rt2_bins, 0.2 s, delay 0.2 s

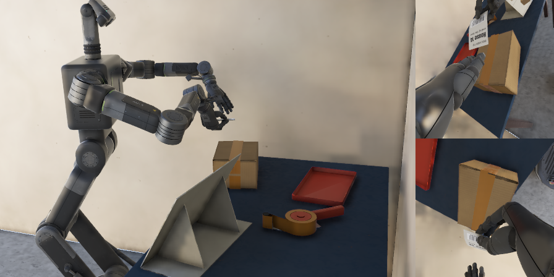R 492 137 1042, 55 81 -21, -2 -24 -97, 0, tips 15 40 124, 24 50 125, 6 50 124, -10 43 56, -22 42 51. L 446 392 1010, 2 -3 -100, -50 87 -3, 29, tips 55 -104 74, 26 -143 97, 4 -153 103, -18 -145 97, -40 -122 87. Base. Camera 494 -1868 1592, -4 95 -30, 100 3 -4

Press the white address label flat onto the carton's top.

0 128 128 126 128 128 128 255 128 128 128 128 128 128 128 128 128 128 128 128 128 128 128 128 127 126 128 128 128 177 128 128 128 128 128 128 128 128 128 128 128 128 128 127 127 128 128 128
